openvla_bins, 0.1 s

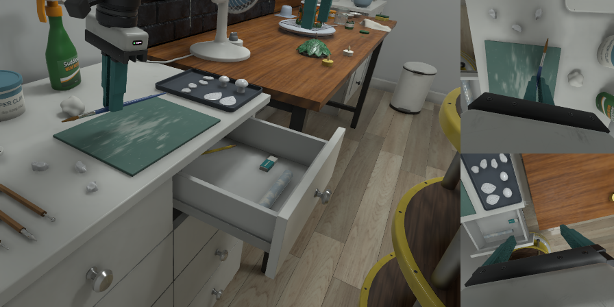R 201 -315 797, -8 85 53, 49 -42 76, 110. L -216 -95 626, -22 82 52, -75 -49 45, 8. Camera 467, 8 -85 -53

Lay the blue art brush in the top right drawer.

128 128 128 128 128 128 255 147 127 129 128 127 126 0
